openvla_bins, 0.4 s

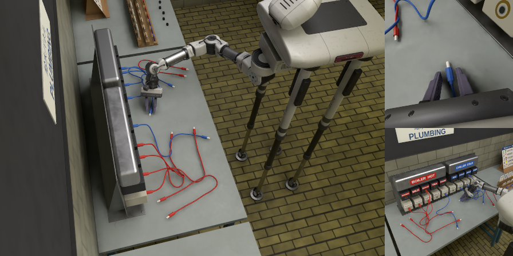R -227 -101 2040, -7 96 27, -100 -8 1, 30. Base. Camera 1640, 3 -57 -82

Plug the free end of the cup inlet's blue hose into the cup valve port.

128 130 130 128 128 128 1 128 128 128
